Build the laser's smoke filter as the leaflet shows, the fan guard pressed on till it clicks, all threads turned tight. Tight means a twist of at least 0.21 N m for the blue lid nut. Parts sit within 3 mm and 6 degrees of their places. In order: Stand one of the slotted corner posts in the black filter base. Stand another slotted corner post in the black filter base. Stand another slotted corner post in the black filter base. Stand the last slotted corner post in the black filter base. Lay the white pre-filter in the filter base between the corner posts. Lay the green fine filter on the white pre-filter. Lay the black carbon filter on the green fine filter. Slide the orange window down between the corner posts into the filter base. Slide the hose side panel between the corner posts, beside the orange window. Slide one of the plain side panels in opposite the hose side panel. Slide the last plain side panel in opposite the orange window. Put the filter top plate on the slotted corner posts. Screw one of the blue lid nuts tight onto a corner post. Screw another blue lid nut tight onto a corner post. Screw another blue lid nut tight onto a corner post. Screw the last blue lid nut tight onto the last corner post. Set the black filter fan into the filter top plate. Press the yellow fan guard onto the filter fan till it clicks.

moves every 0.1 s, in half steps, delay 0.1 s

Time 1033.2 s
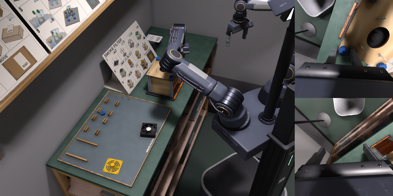C544 R610758616500600500414500448110e682690587 L532797623501600500401501483036e517730547

L502498499498388501500e513482502
L501498497501388502500
L502498499501384502500e513482500
L501498497500386500500
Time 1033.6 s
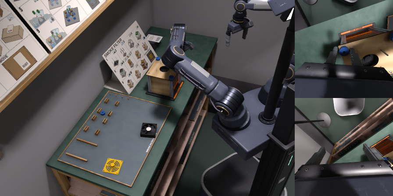C544 R610758616500600500414500449110e682690587 L532797623500600500445500416036e520726547

L502498499500388500500
L501498497500386500500e515480503
L502498499500388500500
L501500497500388500500
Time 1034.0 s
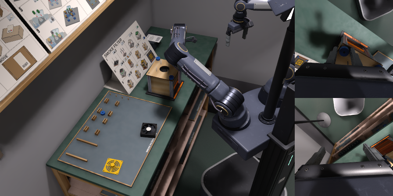C544 R610758616500600500414500449110e682690587 L532797623501600500534499406036e523721547

L502498499500384500500e519482506
L501498497498388501500
L502498499498394501500
L502498499500430500500e509492504
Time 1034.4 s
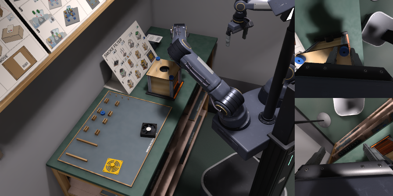C544 R610758616500600500414500449110e682690587 L532797623501600499587499450036e528717548

hold
hold
L501498497500500500464
hold
hold
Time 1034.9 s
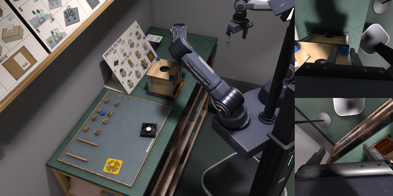C544 R610758616500600500414500449110e682690587 L532797623501600499592499460036e528717548

hold
hold
hold
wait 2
L502500499501546502500
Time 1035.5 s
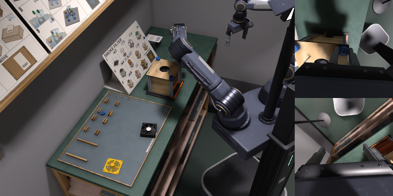C544 R610758616500600500414500449110e682690587 L532797623501600499592499460027e528717548

L502500499501592502500
L502500499502614499500e478522498
L500500500502616499500
L500500500502612499500e478524498
